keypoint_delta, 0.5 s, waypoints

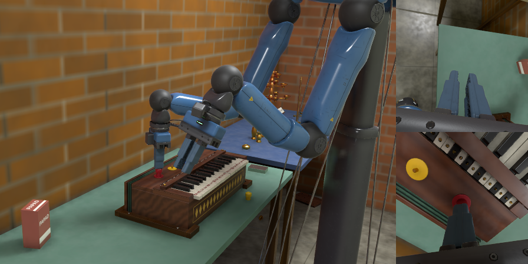R -114 513 1406, -1 100 0, 38 1 -93, 0. L -20 353 966, -42 88 -21, -78 -24 58, 15. Base. Camera 677, 1 27 96, 100 -4 0

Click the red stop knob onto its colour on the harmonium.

R500501501501500500500500500 L494502500502501499502500499 B500501500
